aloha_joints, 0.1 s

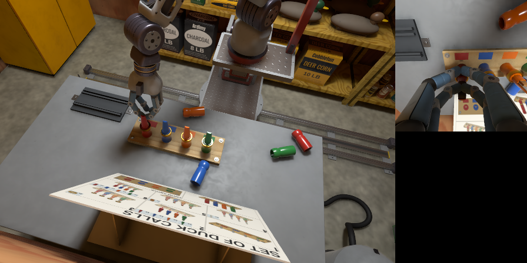R joints 30 25 110 11 34 -129, 781 -260 963, 22 -1 -98, -1 100 -1, 0, tips 18 -6 146, 18 6 147, -18 6 143, -18 -6 144. Torso joints 399. Camera 1188 -26 1583, -52 -8 -85, -26 96 6
[0.530, 0.440, 1.917, 0.184, 0.598, -2.249, 0.00, 0.018, -0.006, 0.146, 0.018, 0.006, 0.147, -0.018, 0.006, 0.143, -0.018, -0.006, 0.144, 0.399]

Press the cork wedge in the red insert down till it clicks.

[0.525, 0.441, 1.899, 0.145, 0.649, -2.211, 0.00, 0.018, -0.002, 0.145, 0.018, 0.001, 0.145, -0.018, 0.003, 0.145, -0.018, -0.002, 0.145, 0.398]
